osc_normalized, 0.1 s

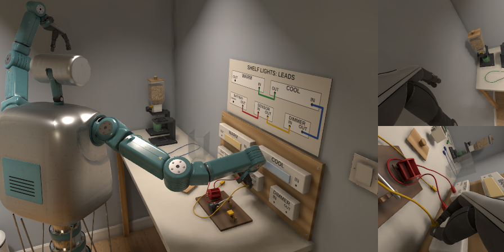R 294 -724 81, 28 -29 -92, 72 69 0, 1, tips 17 35 124, 16 58 126, 7 45 63. L 479 343 585, 0 0 -100, -100 0 0, 96, tips 15 12 123, 21 -106 124, 4 -106 125. Base. Camera -744 -841 706, 88 32 -34, 34 -94 0

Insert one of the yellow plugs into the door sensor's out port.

[0.014, -0.014, 0.002, -0.013, -0.019, 0.060, 1.00, 0.009, 0.057, -0.044, 0.013, -0.051, -0.048, 0.000, -0.001, 0.006, 0.000, 0.000, 0.000, 0.000, 0.000, 0.000, -1.00, 0.000, 0.000, 0.000, 0.000, 0.000, 0.000, 0.000, 0.000, 0.000, 0.000, 0.000, 0.000]
